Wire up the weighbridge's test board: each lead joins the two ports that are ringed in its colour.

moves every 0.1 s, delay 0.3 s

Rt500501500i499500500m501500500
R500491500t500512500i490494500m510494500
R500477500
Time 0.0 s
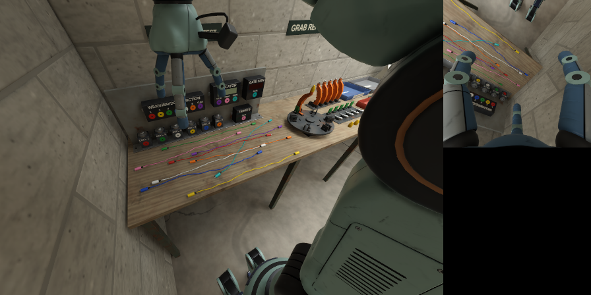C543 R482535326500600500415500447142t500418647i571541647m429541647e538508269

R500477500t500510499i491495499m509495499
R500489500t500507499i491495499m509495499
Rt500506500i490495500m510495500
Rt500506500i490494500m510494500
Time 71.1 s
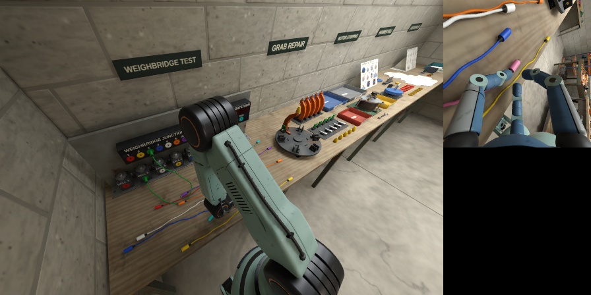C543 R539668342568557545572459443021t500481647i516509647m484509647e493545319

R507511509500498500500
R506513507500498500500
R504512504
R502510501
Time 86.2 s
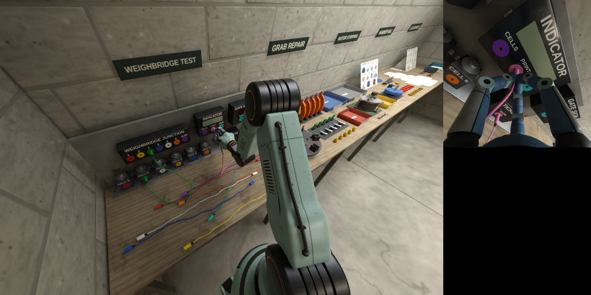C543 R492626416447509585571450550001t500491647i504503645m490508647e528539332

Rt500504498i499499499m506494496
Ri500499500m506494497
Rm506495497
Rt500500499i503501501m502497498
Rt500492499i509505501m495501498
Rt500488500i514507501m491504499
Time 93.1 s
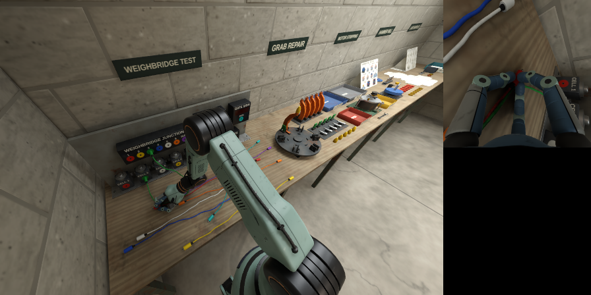C543 R424674330424557469440459569008t500488645i508504644m491512645e491556327

R492499496497500508500
R491499496497500508500t500504498i500500499m504493497
R491497497498500505500i501501501m504493498
R492495497t500504499m503494498
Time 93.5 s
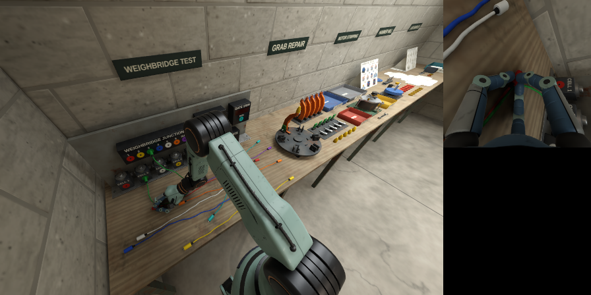C543 R422673329420549467444456571006t500487646i505503643m490510645e491560328

R494490497t500505498m504493497
R496487498t500503499i502501501m502495499
R498485499
R499484500
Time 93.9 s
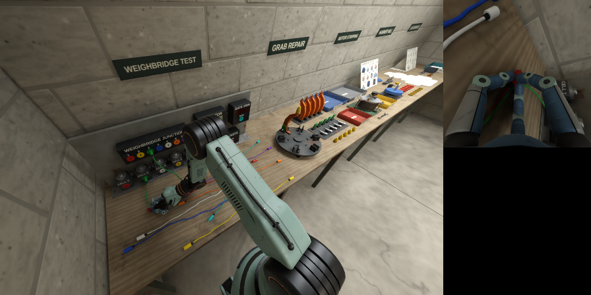C543 R418672328416542465447455572007t500486646i506503643m490510646e489562329

R500491500
Ri501501501m502496499
R500500500t500503499m501496499
Rt500502499i502501501
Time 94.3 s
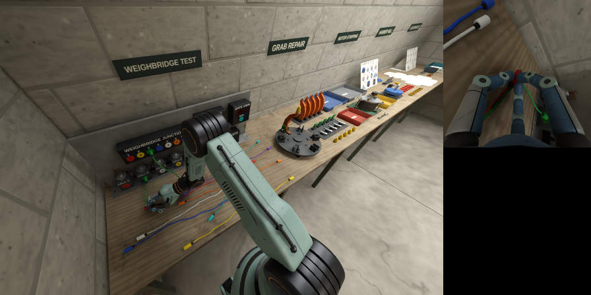C543 R417666327416542465447455572008t500486646i507504644m489510647e490557326

Rm501496499
hold
R501500499m501497499
R505499492500498499500
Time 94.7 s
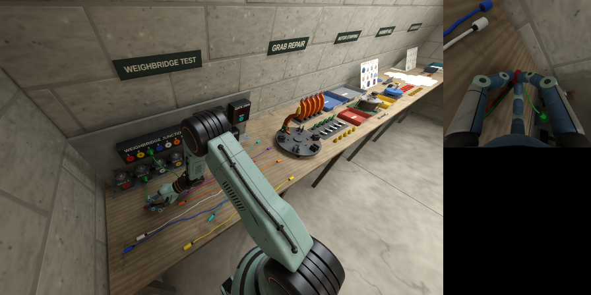C543 R417665327416542465447455572009t500485647i508505645m489509647e490556326

R510498483501497498500t500502499
R515496475501496497500i501501501m501497499
R519494471501495497500
R525493467502494496500m501498499
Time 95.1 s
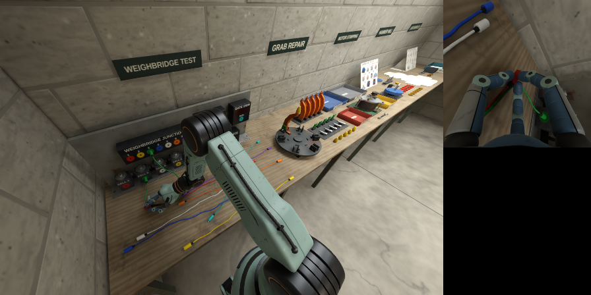C543 R419664325417543464446455571011t500485647i509505645m488509647e490554325

R529492464503493495500
R531493463503492495500
R531498464503493494500t500502500
R526507468502494494500
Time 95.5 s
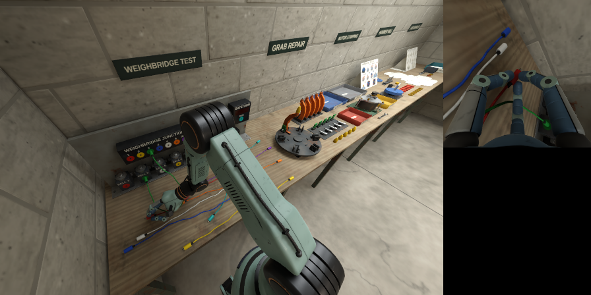C543 R428662312422548460439456565011t500485647i510506646m488509647e493546320

R519516474502495495500
R510523483
R503525493
R501522498500499499500
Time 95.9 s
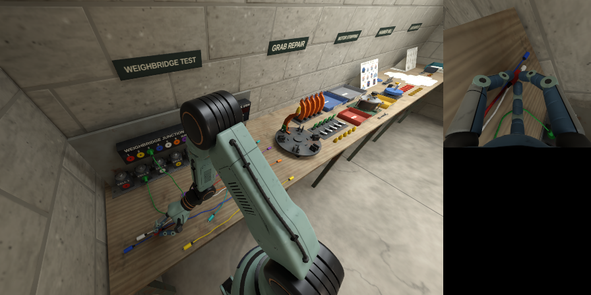C543 R439662299429555456431458558011t500485647i510506646m488509647e494541317

R501516500
R500509500
hold
hold
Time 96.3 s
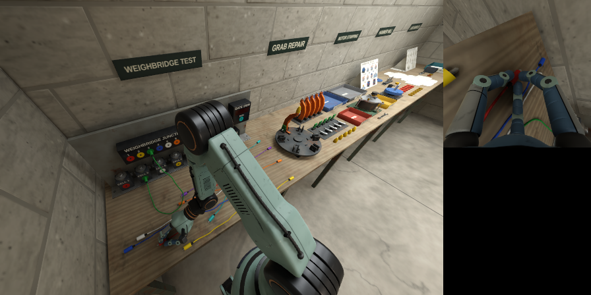C543 R442672294432558454428459556011t500486647i510506646m488509647e489550320

hold
Rm499497500
Rm500499500
Rt500498500i502501500m498501500
Rt500495500i504502500m496502500
Ri504502500
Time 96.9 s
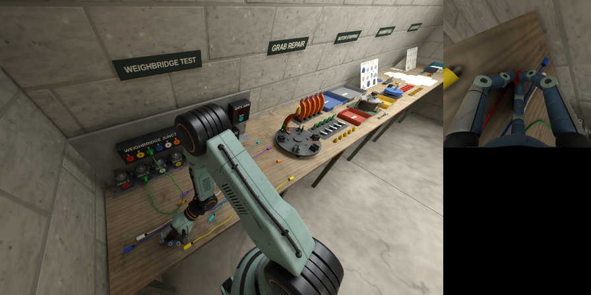C543 R442673294432557454428460556010t500487646i510506646m489511647e489550321

Ri503502500
Rt500494502m498500500
Rt500493502
R500498501t500492503
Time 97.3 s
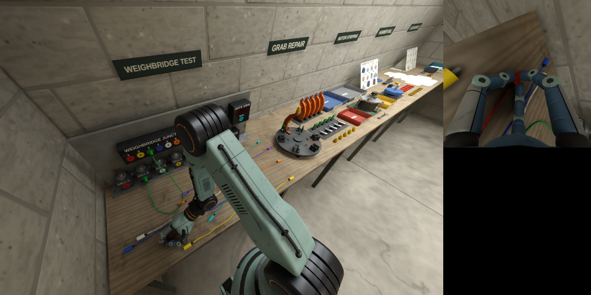C543 R442673294432557454428460556015t500487645i513507646m487514647e489550321

R500491501t500492503
R504483504500502501500t500493503m501499500
R510478510500504502500t500499500i501501500m500498500
R518478519499507502500t500502499m500497500
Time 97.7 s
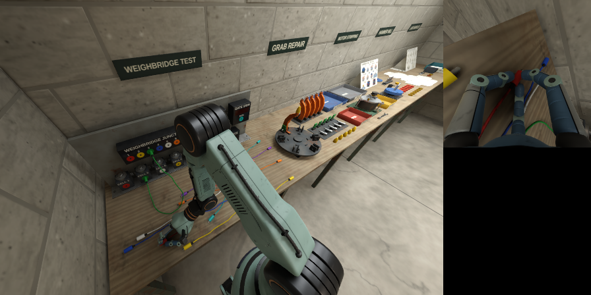C543 R442673294432558454428460556020t500483646i514508646m485514646e490548319

R527481528498510504500i501501500m499497500
R534483535497512505500t500502500
R538484538497513505500i501500500m499498500
R539485538498514505500
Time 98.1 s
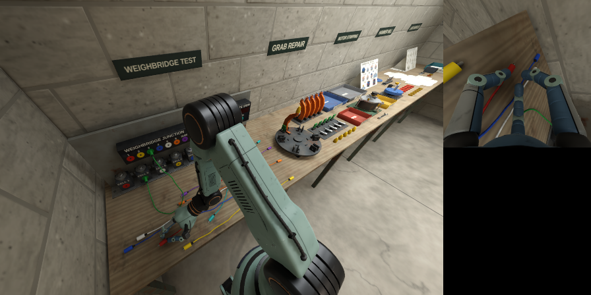C543 R448664300428555459433458562021t500480647i515509646m485512646e500542322

R538486538499515505500
R538488537499515504500
R539490536499516503500
R540492537499517502500
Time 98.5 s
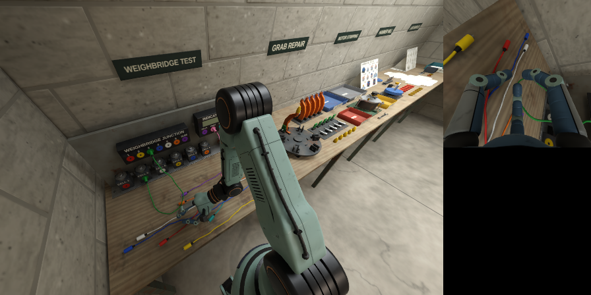C543 R463656316416548473451456575021t500482647i516509646m484509646e518539329

R540494536500518501500
R541496536500518500500
R540499535500519499500
R539501534500519498500
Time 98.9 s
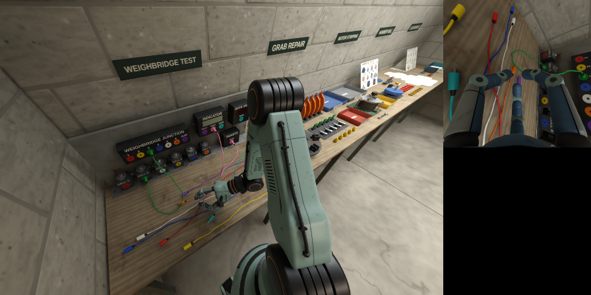C543 R478652331411544491470456584021t500482647i516509646m484509646e531538331

R540501533500519497500
R540501534500519497500
R539502534499520497500
R539502533499520498500
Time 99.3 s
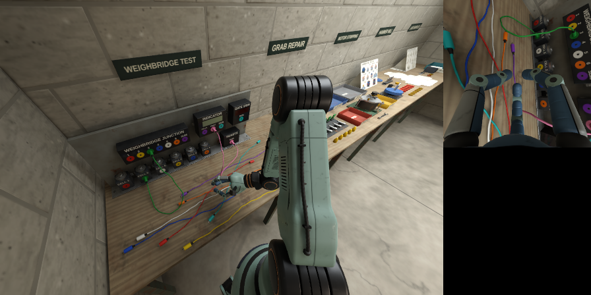C543 R495652347412545516493456589021t500482647i516509646m484509646e545537331

R539501533499520498500
R539501534499519498500
R539501534499519497500
R538502533498520498500
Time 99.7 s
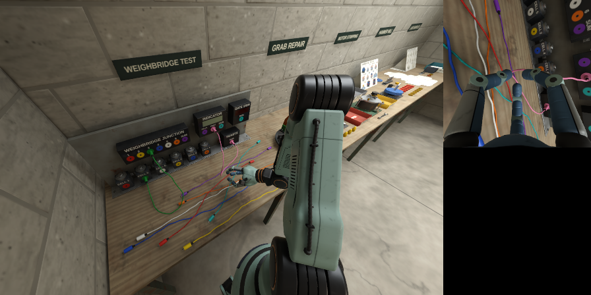C543 R513652363422549539518457588021t500482647i516509646m484509646e554536329

R538502533498520498500
R535501531499519498500
R530501529499520498500
R523502524498520499500
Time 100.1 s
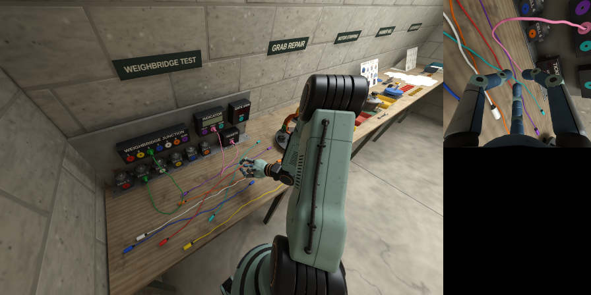C543 R530653378438552558541458581021t500482647i516509646m484509646e559535327

R516502520499519499500
R510502516499519499500
R505503513499520499500
R500503510499520499500
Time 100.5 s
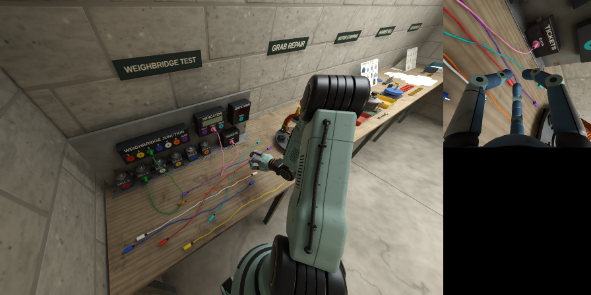C543 R544654391458555572561459567021t500482647i516509646m484509646e559535327

R495503507499519500500
R491503505500520500500
R489504503500520500500
R488504502500519500500
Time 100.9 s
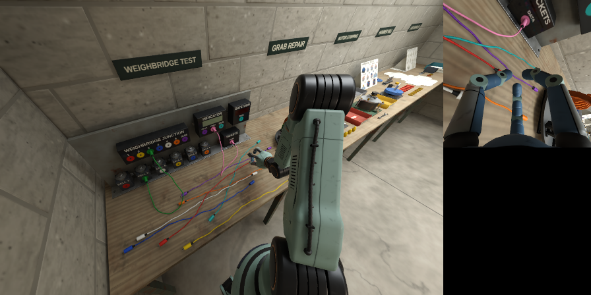C543 R548655397480556580578459548021t500482647i516509646m484509646e552535329

R488503502500520500500
R488503502500520500500
R488504502499520500500
R488504503499520500500
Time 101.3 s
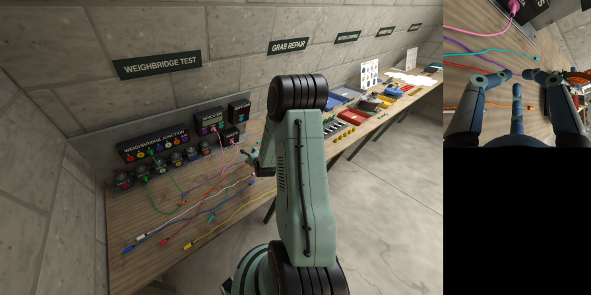C543 R545657399504557582588459524021t500482647i516509646m484509646e539536330

R489504503500520500500
R490506501500520500500
R493509498500519500500
R497512495500518500500
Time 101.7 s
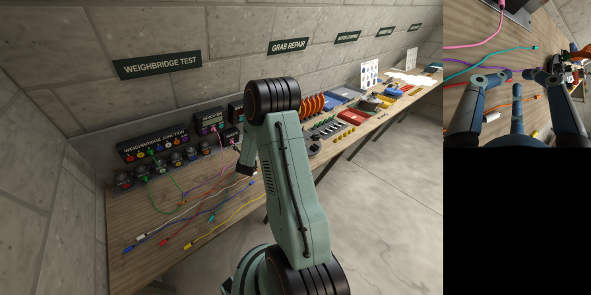C543 R541658400527557577591459498021t500482647i516509646m484509646e526538330

R501514492499516500500
R503515491500513500500
R504513492500510500500
R503510494500507500500
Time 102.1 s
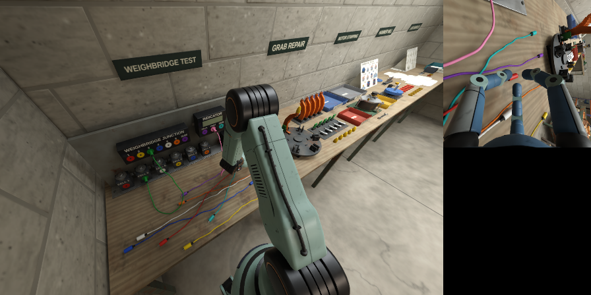C543 R538662399548557567587459473021t500482647i516509646m484509646e516543331

R502504497
R501501499
hold
hold
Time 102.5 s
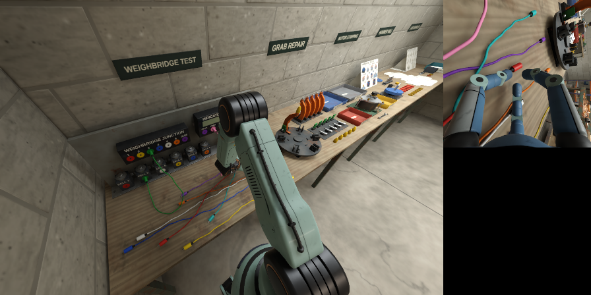C543 R540667396558557558582459460021t500482647i516509646m484509646e513548334

R504503507
R507506513500499500500
R508510514
R507512512
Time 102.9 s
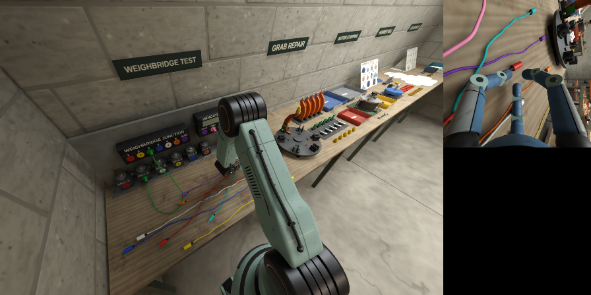C543 R540668396558557558582459459021t500482647i516509646m484509646e513549334

R505513507
R502511503
R500507501
R501506500t500497501
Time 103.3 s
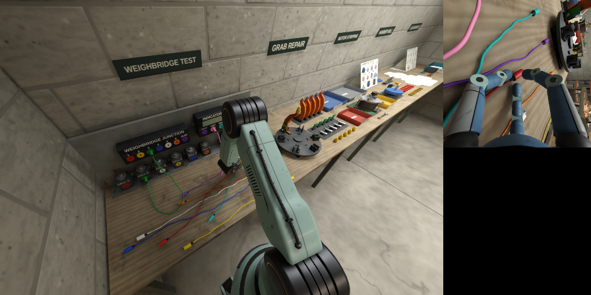C543 R543672401558557558582459460021t500482647i516509646m484509646e515553338

Rm497498501
Rt500495502
Rt500494502m496497501
Rt500500502i496498500m501495501
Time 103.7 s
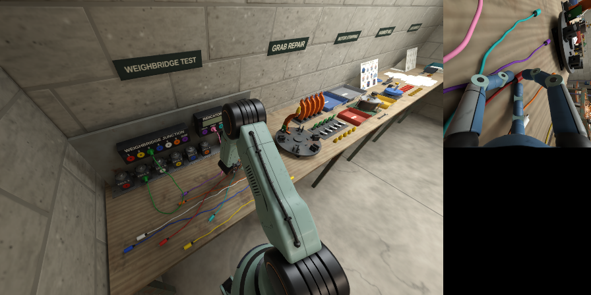C543 R543673402557557559582459460018t500485645i516509646m486511646e515555339

Rt500501502m501496501
Ri496498500m502496501
Rt500496501i496498500m498498500
Ri496498500
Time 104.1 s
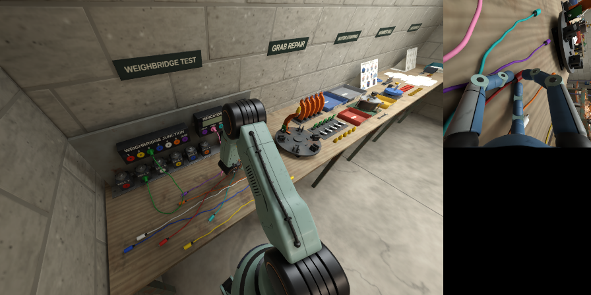C543 R543673402557557559582459460015t500486645i515508646m488510646e515555339

Rt500494502i496498500
Ri496497500
Rt500497502i497498499m500498500
Rt500499501i496498497m501497499
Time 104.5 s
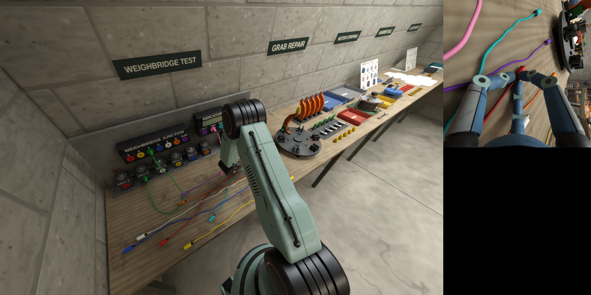C543 R544674402557557559582459460009t500488644i510506647m490508645e515555339

R500502499503500497500
R499499498506500493500
R499496498507500492500i498499499
R499493499508500492500i498499499m501498500
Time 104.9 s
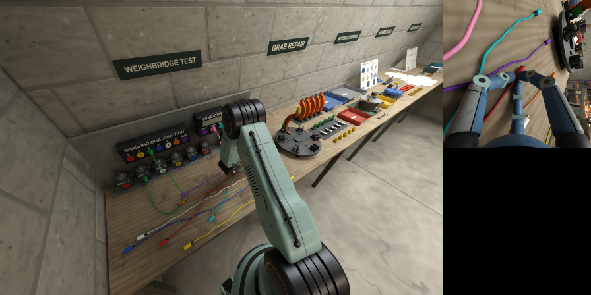C543 R544674402558556559582459459007t500488644i509505647m490507645e515555339

R499490499
R500486500
R501482500t500502501i499499502m501500502
R501482499m501500502
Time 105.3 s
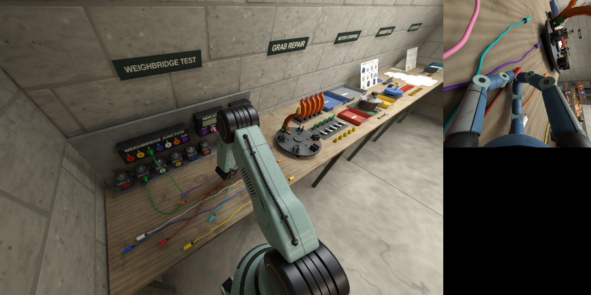C543 R543671401563543565577455455005t500487645i507504645m491505645e511560340

R500489499t500503501i498499501m502499501
Rt500504500i497499500m504498500
Rt500504500i497499500m505497500
Rt500505500
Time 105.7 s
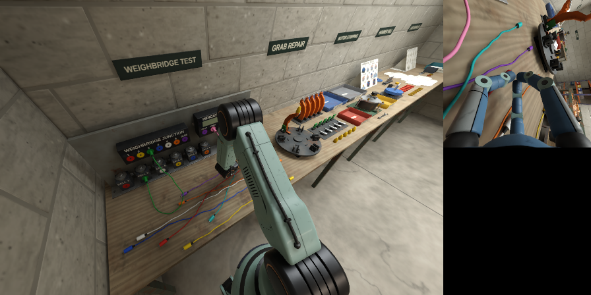C543 R543664401563543565577455455003t500488646i506503647m491505647e512554338

R500500500t500505500
Rt500502499i496498498m504498498
R497500498498501502500t500499499i498499498m502499498
R494499496496502504500t500494499i504502498m496502498
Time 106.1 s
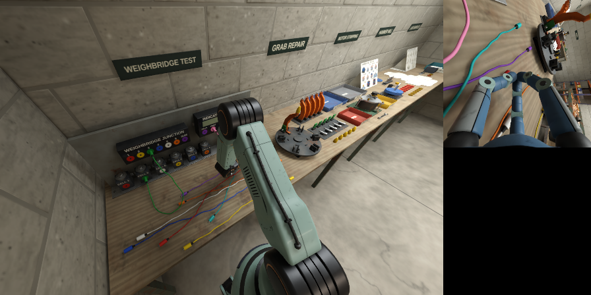C543 R543664401563543565577455455000t500492648i506504648m493504648e512553337

R491501494495503506500t500491500i509505499m492505499
R489505492494503507500i509506499m492505499
R490507492494503506500t500495500i507504500
R492507493495503505500
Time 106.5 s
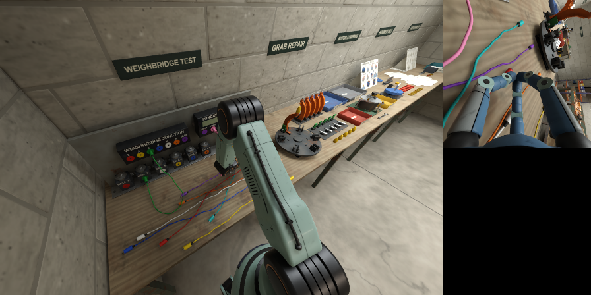C543 R542664400563547562578456455004t500488647i507504647m492505647e512552336

R495506496
R498502498
hold
R500500500
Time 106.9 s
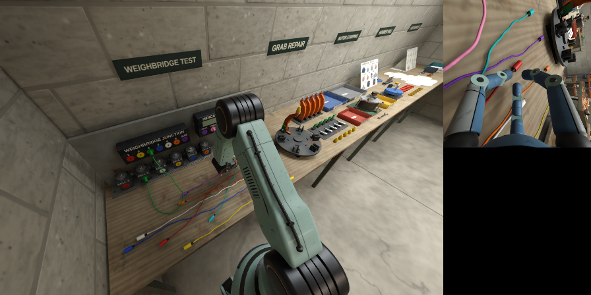C543 R538667397561557555579459455020t500482647i515509646m485509646e511549334

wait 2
R505502504500499500500
R509504507500497500500
R512505510500496500500
R512507510500495500500
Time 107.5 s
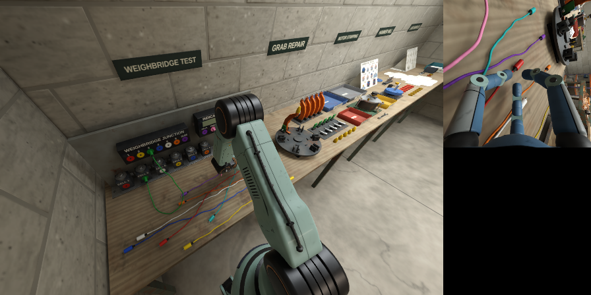C543 R538667397561557555579459455020t500482647i516509646m484509646e511550334

R509509508
R506512505500498500500
R503511503
R501509502
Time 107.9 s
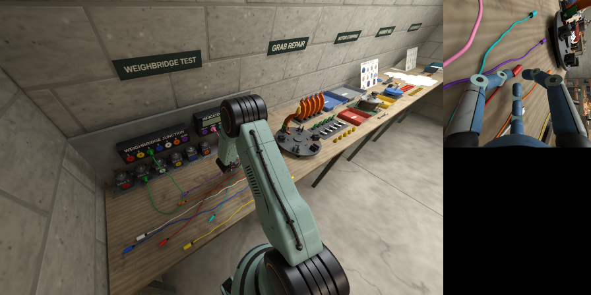C543 R542670401557557558582459460020t500482647i516509646m484509646e515552337

hold
Rt500497501m498499501
hold
Rt500495502m497498501
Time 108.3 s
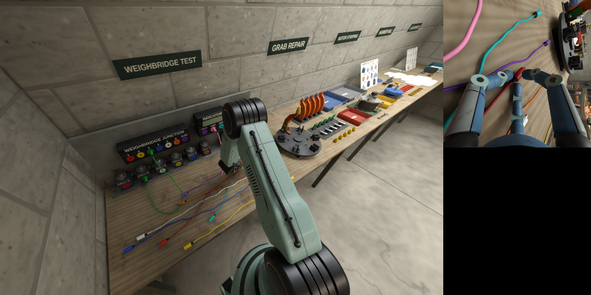C543 R543673402557557559582459460018t500484646i516509646m486510646e515555339

R501504499t500501502i496498501m502496501
Rt500502501i496498500
Rt500503501i496497500m503496500
Rt500503501i495497500m504496500
Rt500502501i495497500m503496500
Rt500497501i495497500m499499500
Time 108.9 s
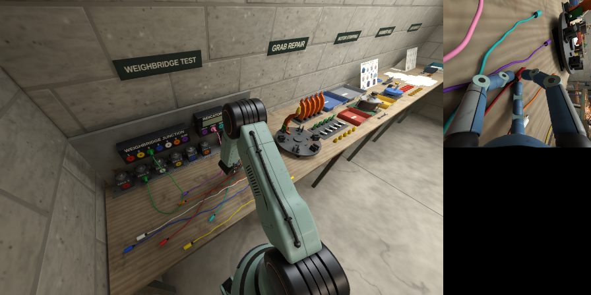C543 R543673402557557560582459460013t500487646i514508647m488509647e515555339

Rt500499500i497499499m501497499
Rt500503499i494497497m505495497
hold
hold
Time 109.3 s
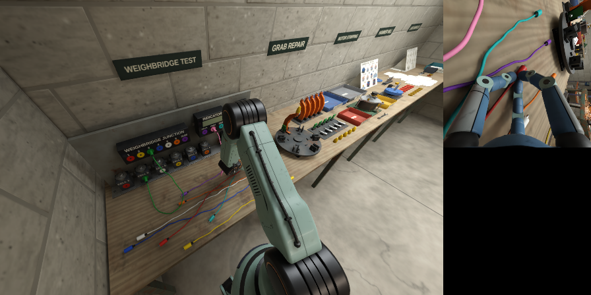C543 R543674402557557559582459460006t500490646i510505648m491508647e515555339

hold
R500502500503500497500
R500502499506500493500
R499502499508500492500
R500501499508500493500
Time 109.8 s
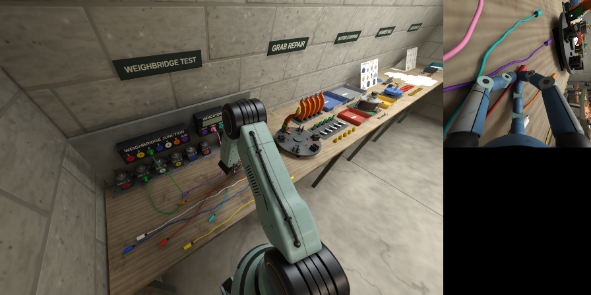C543 R543674402557556560582459460005t500490646i509505647m491507647e515555339

R500499500505500495500
R500497500
R500494500
R500491500
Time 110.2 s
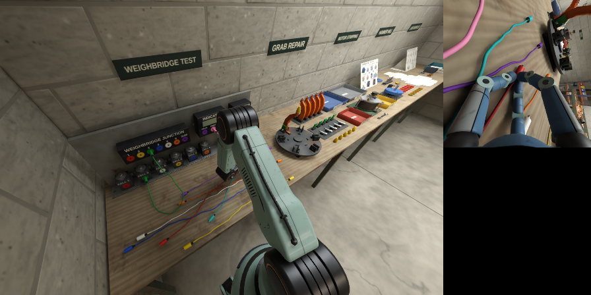C543 R543674402562544565578455456003t500490646i507504646m492507647e511561341

R500488500
R500486500
R501483500
R501483500
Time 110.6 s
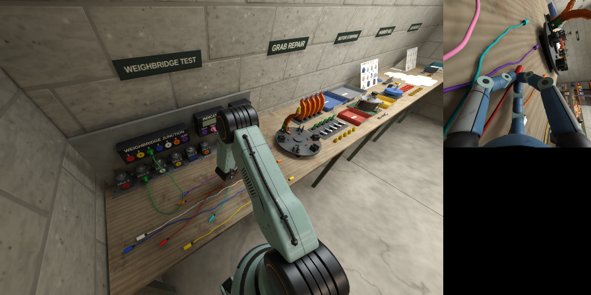C543 R543670402562542566577455456002t500490646i506503646m492507647e511559340

R500489500
hold
hold
R500500500
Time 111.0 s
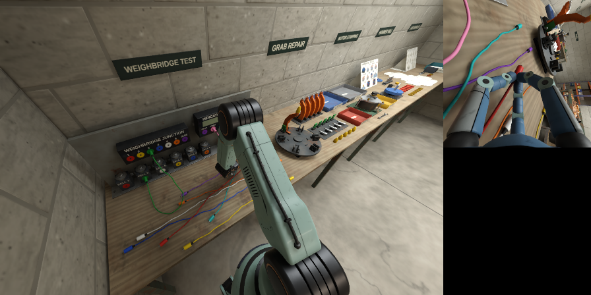C543 R543663402562542566577455456002t500490646i506503646m492507647e512553337

R500499498
R498492492
R496484485
R494477478499501501500
R493473473
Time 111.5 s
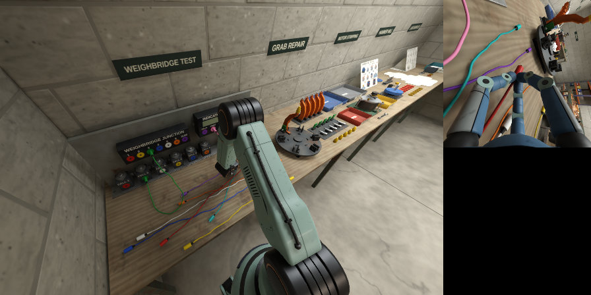C543 R543663402563542565577455455002t500490646i506503646m492507647e512553337

R492468469499501501500
R490464466499501501500m505495497
R488464464498501501500t500504498i497498498
R484464463498499501500
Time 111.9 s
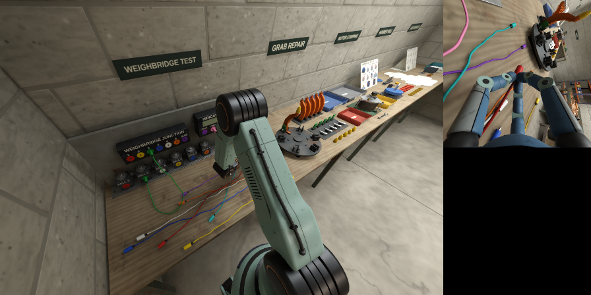C543 R541652391562544565578455456002t500490646i506503646m492507647e511539326

R478467463499498501500
R473470463499496501500
R467474465499494500500
R463479467499492500500
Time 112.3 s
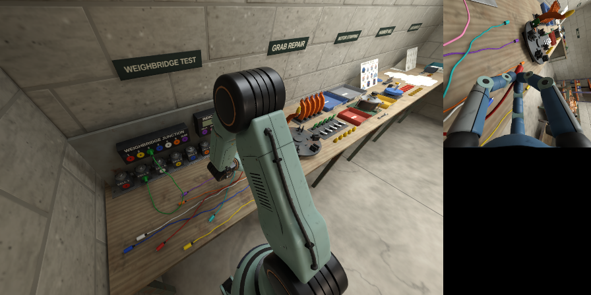C543 R535637376561546565579456457002t500490646i506503645m492507647e512524308

R457485470499490500500
R454490474500489500500
R451494477500487500500
R450496478500486500500
